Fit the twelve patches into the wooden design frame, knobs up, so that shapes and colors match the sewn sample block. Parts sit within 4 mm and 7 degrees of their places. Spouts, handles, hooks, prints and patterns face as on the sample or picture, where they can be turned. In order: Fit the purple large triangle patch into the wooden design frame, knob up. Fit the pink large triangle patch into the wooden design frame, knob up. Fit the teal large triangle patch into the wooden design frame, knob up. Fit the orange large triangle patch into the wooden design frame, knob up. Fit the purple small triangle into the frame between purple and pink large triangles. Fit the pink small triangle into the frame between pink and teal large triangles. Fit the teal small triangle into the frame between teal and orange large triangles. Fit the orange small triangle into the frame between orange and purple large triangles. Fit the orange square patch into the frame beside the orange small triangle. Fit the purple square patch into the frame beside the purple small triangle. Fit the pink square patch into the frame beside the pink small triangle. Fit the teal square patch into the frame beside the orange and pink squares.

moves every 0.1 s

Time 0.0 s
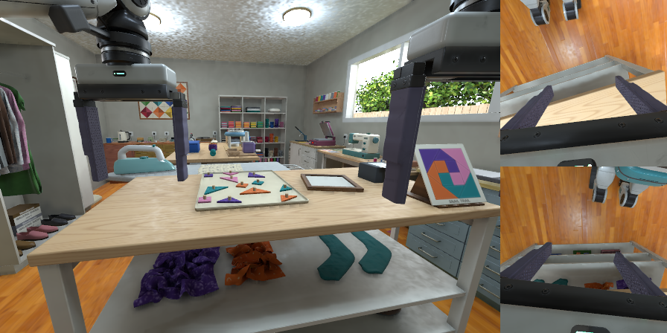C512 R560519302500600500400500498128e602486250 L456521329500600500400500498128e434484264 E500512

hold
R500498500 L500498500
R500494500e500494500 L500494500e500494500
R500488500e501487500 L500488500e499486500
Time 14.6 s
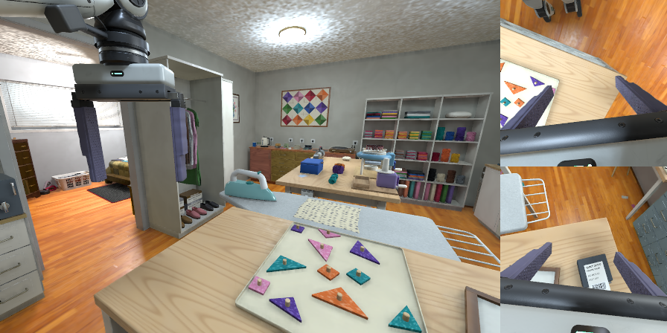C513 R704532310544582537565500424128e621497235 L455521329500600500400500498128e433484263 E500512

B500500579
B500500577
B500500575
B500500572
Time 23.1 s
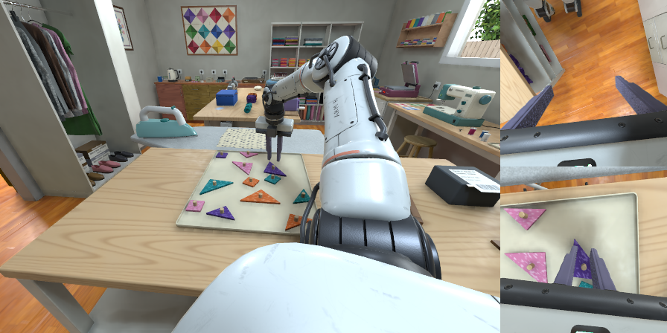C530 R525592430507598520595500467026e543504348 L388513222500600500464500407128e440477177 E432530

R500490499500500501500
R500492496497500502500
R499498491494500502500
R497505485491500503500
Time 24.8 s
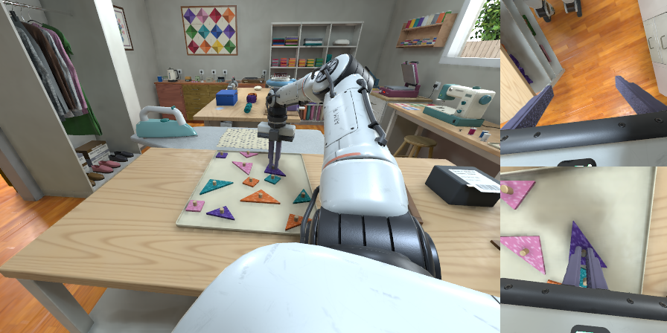C530 R524597421500600500595501467010e545511351 L388514222500600500464500407128e440477177 E432530

hold
R500501500500500500497
R500501500500500500497
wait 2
R500491500
R501482499500501499500
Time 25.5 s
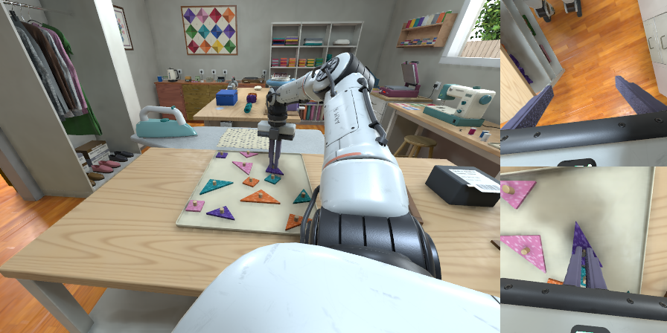C530 R524595421500600500594500467008e545510351 L388513222500600500464500407128e440477177 E432530

R505478499500505499500
R512481496500511500500
R531486492500522500500
R549489488500532500500
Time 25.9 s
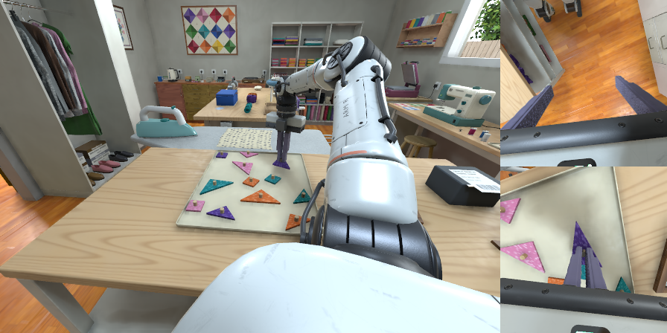C530 R534587418500600500583500444008e548504347 L388514222500600500464500407128e441477177 E432530

R558493485499537500500
R560497483499539500500
R560500484500539499500
R561500484499539499500
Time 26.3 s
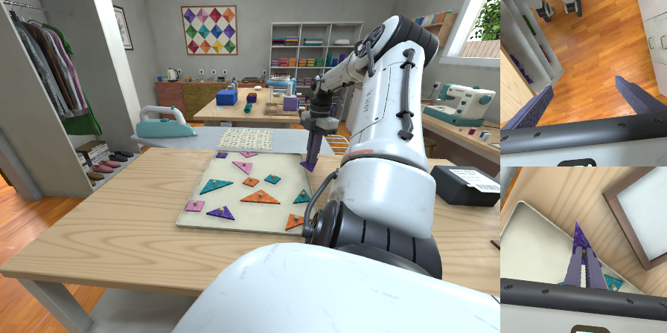C530 R561586412499600501537501407008e558498340 L388513222500600500464500407128e440477177 E432530

R562501483499539499500
R560503484499539499500
R554504486500535499500
R546505488500530499500
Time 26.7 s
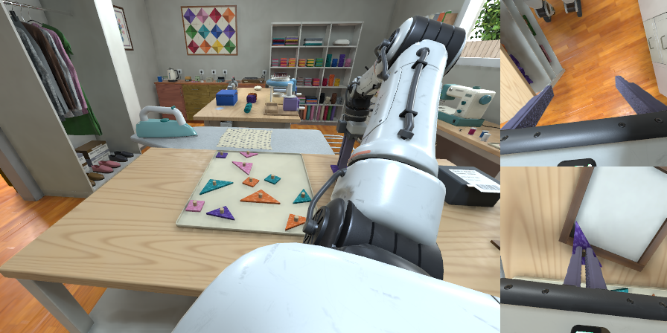C530 R586587405499600500481500402008e565498336 L388513222500600500464500407128e440477177 E432530

R534505491499522499500
R522505494499513499500
R510503497500506499500
R503501499500502499500
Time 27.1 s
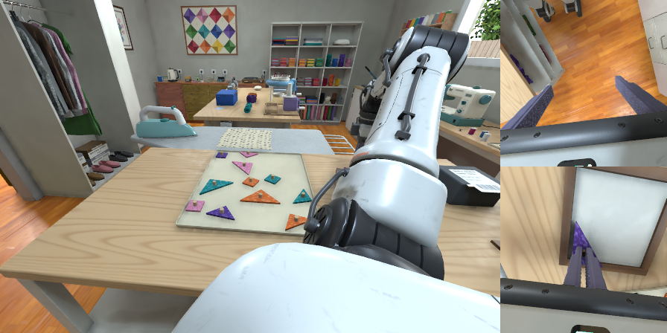C530 R594589403500600500463500407008e567500336 L388513222500600500464500407128e440477177 E432530

hold
hold
R500506501
R500511502
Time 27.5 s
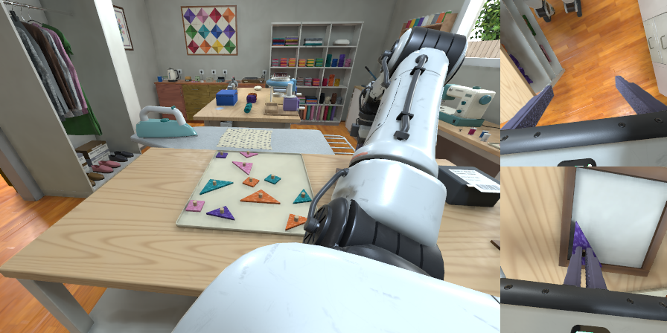C530 R595591403500600500463500407008e567501337 L388513222500600500464500407128e440477177 E432530

R500508502
R501503501
hold
hold
hold
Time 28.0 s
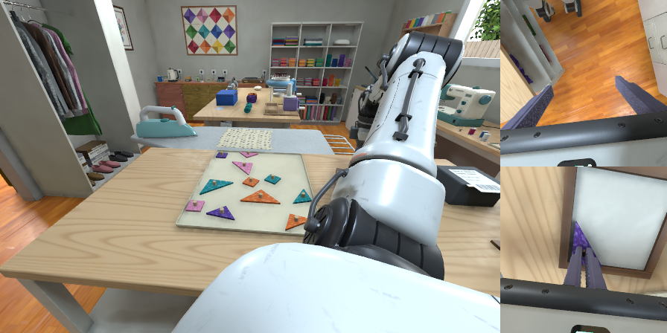C530 R595592404500600500463500407008e567502338 L388513222500600500464500407128e440477177 E432530

R499504500
R499508500
R499507500
R499504502
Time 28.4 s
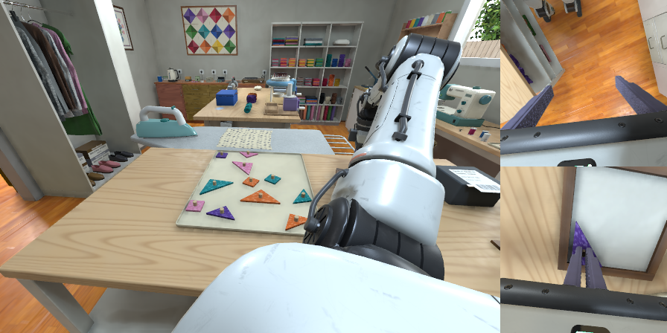C530 R594595404500600500463500407008e567503338 L388513222500600500464500407128e440477177 E432530

R499502502
R499501501500499500519
R500500500
hold
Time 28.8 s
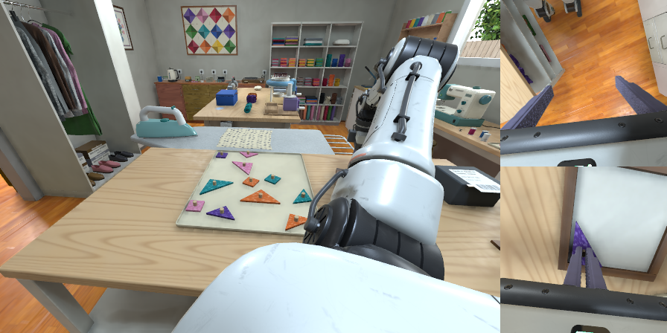C530 R594595404500600500464500407016e567503338 L388513222500600500464500407128e440477177 E432530

hold
hold
hold
R500491500
R499482500
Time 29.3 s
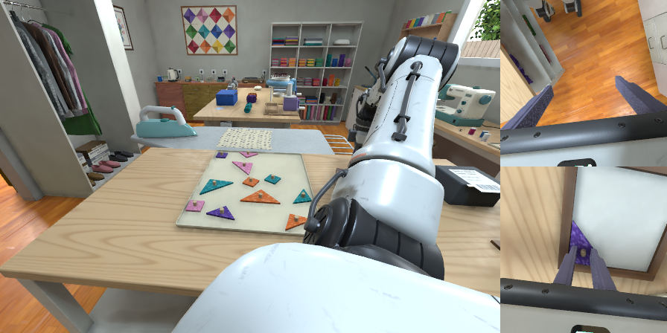C530 R594594404500600500464500407027e567503338 L388513222500600500464500407128e440477177 E432530

R492485502500496500500
R482494504500491499500
R471497507499485498500
R461496510499480498500
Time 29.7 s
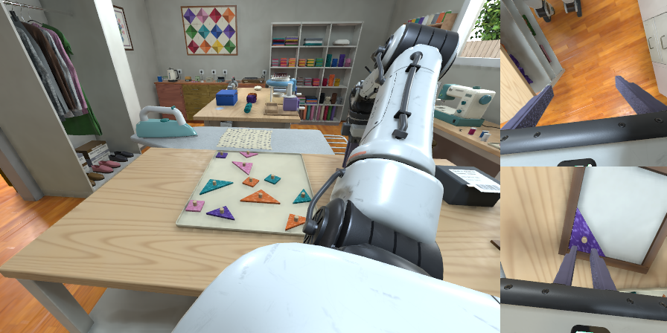C530 R586589406502600500477500403027e563499338 L388513222500600500464500407128e440477177 E432530

R452497511499476498500
R448499512500473497500
R446500513501472497500
R446500513501472498500
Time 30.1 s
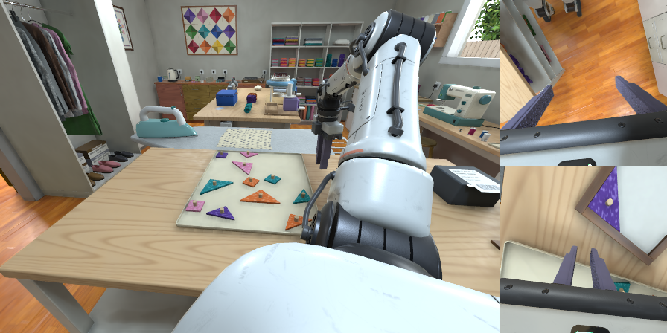C530 R564589411507600501517500402027e555496340 L388513222500600500464500407128e440477177 E432530

R446500513501473498500
R446500514501473498500
R446500514502472498500
R446499513502472498500
